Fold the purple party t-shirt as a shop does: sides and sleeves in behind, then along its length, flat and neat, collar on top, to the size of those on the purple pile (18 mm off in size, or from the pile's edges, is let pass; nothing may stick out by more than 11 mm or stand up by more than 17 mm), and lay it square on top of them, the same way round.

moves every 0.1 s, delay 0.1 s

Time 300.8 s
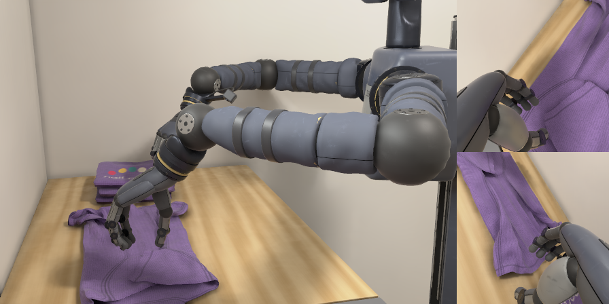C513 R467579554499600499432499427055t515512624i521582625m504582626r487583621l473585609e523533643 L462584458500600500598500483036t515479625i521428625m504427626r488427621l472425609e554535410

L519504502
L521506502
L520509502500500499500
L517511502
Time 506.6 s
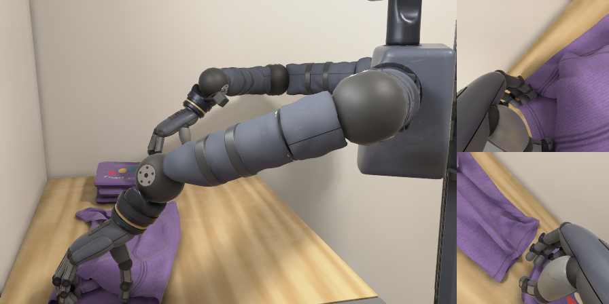C513 R462578555493600499408493462024t515527624i521566625m504566625r487566621l472568609e530536635 L445600441498600499600502499063t515492625i521414626m504414625r487414622l472412609e542524417

hold
L500501500
L500502500
L500503500
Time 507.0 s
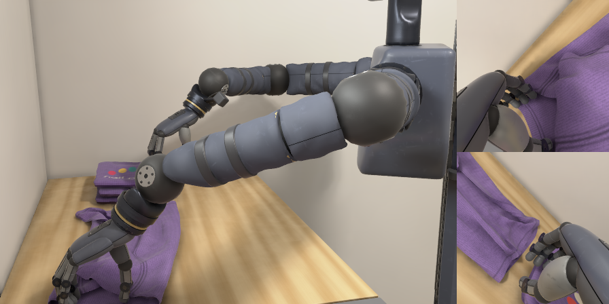C513 R462578555493600499408493462024t515527624i521566625m504566625r487566621l472568609e530536635 L445601441498600499600502499063t515492625i521414626m504414625r487414622l472412609e542524417

hold
L500502500
hold
L500503500t500499500
Li500500499
hold
Lm500500501
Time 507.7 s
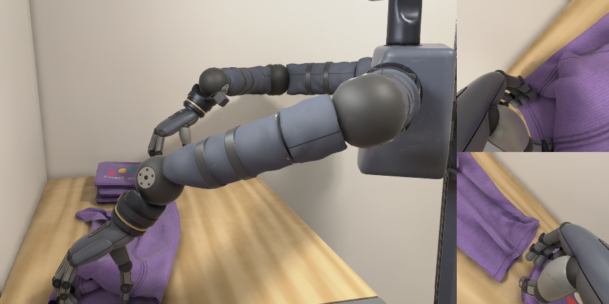C513 R462578556493600499408493462024t515527624i521566625m504566625r487566621l472568609e530536635 L445601441498600499600502499063t515493624i521415625m504415625r487414622l472412609e542525417

Lt500498500
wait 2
L501504499m500499500
L502504499
L504503499500499500500
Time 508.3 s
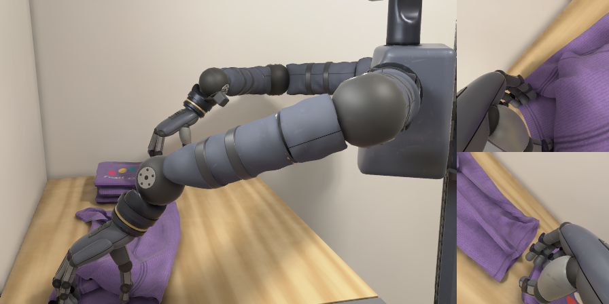C513 R462578556493600499408493462024t515527624i521566625m504566625r487566621l472568609e530536635 L445601441498600499600502499062t515492624i521414625m504415625r487414622l472412609e542525417

L506503498500498500500
L507504498500498499500
L508504498500497499500
L509504498500497500500t500502500
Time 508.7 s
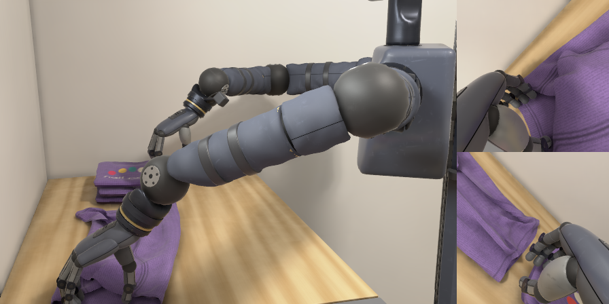C513 R462578556493600499408493462024t515527624i521566625m504566625r487566621l472568609e530536635 L447601441498600499600502502060t515489624i521414625m504413625r487414622l472412609e542522417

L510504498500497500500t500503500m500501500
L511504498500496500500
L511504499500496500500t500504500
L511504499500497499500m500501500
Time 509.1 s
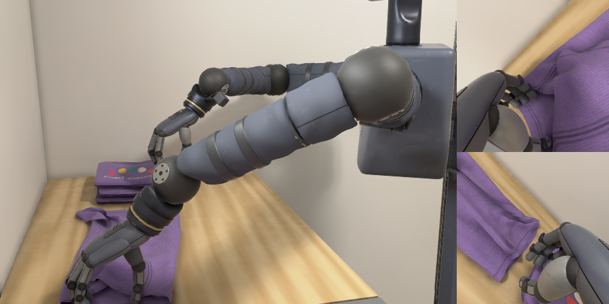C513 R462578556493600499408493462024t515527624i521566625m504566625r487566621l472568609e530536635 L451601440497600499600503507060t515490624i521414625m504414625r487414622l472412609e543517418

L511504499500497499500t501504500
L511503498500496500500t501504500m500502500
L511503498500496500500
L510504499500496500500t500503500
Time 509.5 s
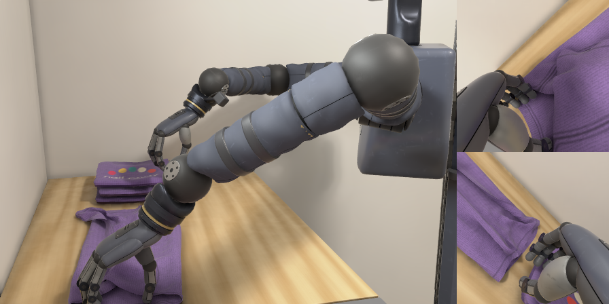C513 R462578556493600499408493462024t515527624i521566625m504566625r487566621l472568609e530536635 L455601440498600499599502512062t515492624i521414625m504414625r487414622l472412609e545513418

L509504499
L508504499500497499500
L507504499
L506503499500498500500
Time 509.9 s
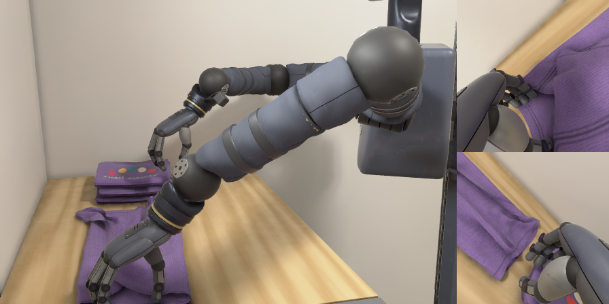C513 R462578556493600499408493462024t515527624i521566625m504566625r487566621l472568609e530536635 L458601440498600499599502516063t515492624i521414625m504415625r487414622l472412609e547511418

L506503499500498500500
hold
hold
Lt500502501m500500501
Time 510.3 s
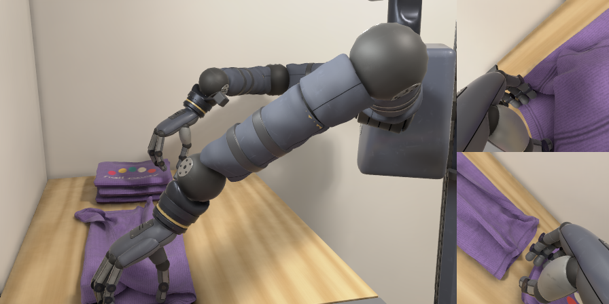C513 R462578556493600499408493462024t515527624i521566625m504566625r487566621l472568609e530536635 L460601440498600499598502518063t515493625i521414625m504415626r487414622l472412609e547510418

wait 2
L501501499t500501500m499500500
L501499500t500499500i500503501m500501500r500507500l500507500
L501495500t500494499i500505500m500503499
L502491501501500500500t500490499i500507500m500504499
L502491502i500506500m500504500r500503500l500503500
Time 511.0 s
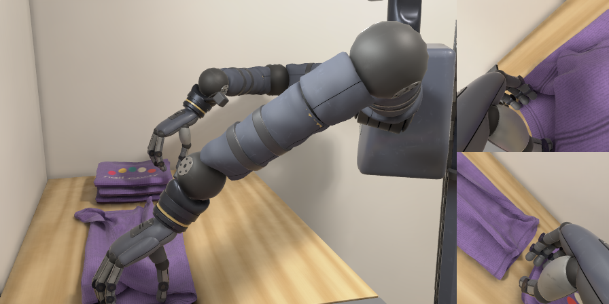C513 R462578555493600499408493462024t515527624i521566625m504566625r487566621l472568609e530536635 L460600440498600499598502518059t515491625i521417625m504416626r487419622l472418609e548509418

L503494503t500505500i500495500m500497500r500493500l500494500
L505497506500499500500r500493500
L508499507500497501500i500494500
L508501507l501498500
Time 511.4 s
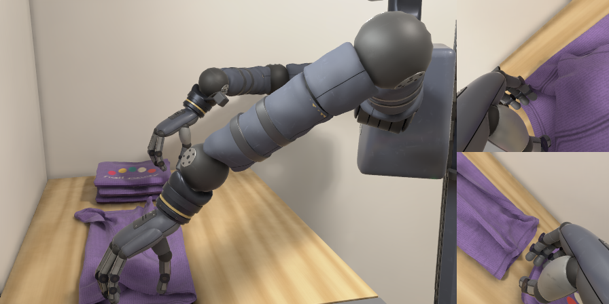C513 R462578555493600499408493462024t515527624i521566625m504566625r487566621l472568609e530536635 L462597441498600500598502519059t515490624i521416625m504416625r487416622l472414609e549506419

L505501505500499501500
L503505503
L502508502500499500500
L501508501
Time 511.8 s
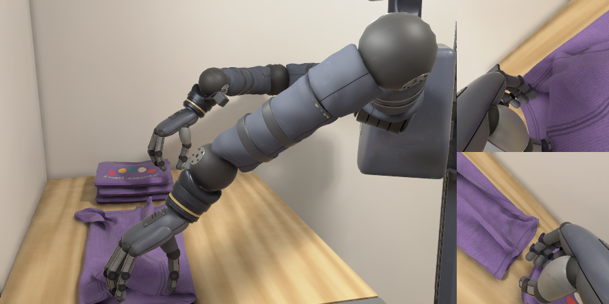C513 R462578555493600499408493462024t515527624i521566625m504566625r487566621l472568609e530536635 L464598444497600500598503521062t515492624i521414625m504415625r487414622l473412609e550507418

L500505500
L500503500
hold
hold
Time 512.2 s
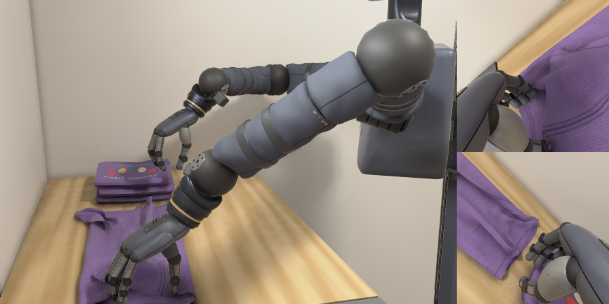C513 R462578555493600499408493462024t515527624i521566625m504566625r487566621l472568609e530536635 L464600444497600500598503522063t515492624i521414625m504415625r487414622l473412609e550509418

hold
hold
Lt501499500
L500503500
hold
L500503499
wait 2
L500504500
Lt502499501
L500503499
